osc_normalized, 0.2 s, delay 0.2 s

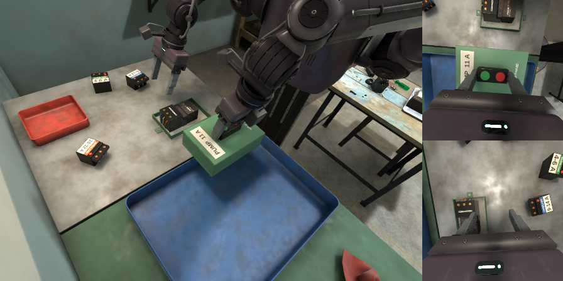R 407 -289 908, 30 -8 -95, -24 -97 1, 74. L 471 -9 971, -6 -24 -97, -97 24 0, 68. Base. Camera 830 138 1371, -57 -29 -77, -59 80 13

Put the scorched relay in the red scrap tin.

[-0.059, 0.188, -0.076, 0.000, 0.000, 0.000, -0.35, 0.005, 0.008, -0.001, 0.000, 0.000, 0.000, -0.05, 0.000, 0.000, 0.000]
